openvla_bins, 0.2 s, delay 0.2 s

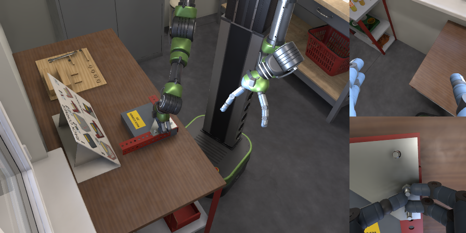R -61 58 1514, -4 68 73, 50 64 -58, 0, tips 0 -9 128, 12 12 131, -12 3 127. L 235 -5 1119, -30 94 17, -85 -34 40, 126, tips 0 75 145, 12 -74 147, -12 -74 147. Base. Camera 1229, 4 -67 -74

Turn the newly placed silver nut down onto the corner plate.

128 128 128 128 133 134 2 128 124 130 128 132 130 128 130 128 128 128 128 128 128 128 255 128 128 128 128 128 128 128 128 128 128 128 128
